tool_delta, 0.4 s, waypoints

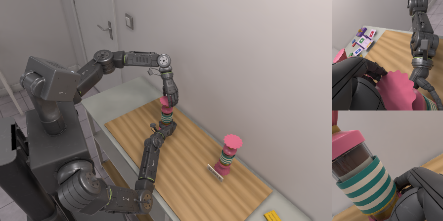R 40 938 879, -17 30 94, 98 0 18, 56, tips 13 8 105, 17 77 108, 3 76 105, -11 75 102, -23 76 91. L 42 778 881, 0 100 0, -37 0 93, 75, tips 12 4 104, 18 -85 105, 3 -81 106, -11 -77 102, -23 -78 91. Base. Camera 1016, 3 69 72, 100 -4 0

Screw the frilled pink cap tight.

R500500500500500500485t500516499i500499500m500491499r500500500l500500500 L500499496500500499506t500505499i500496499m500494500r500494500l500495498 B500500500
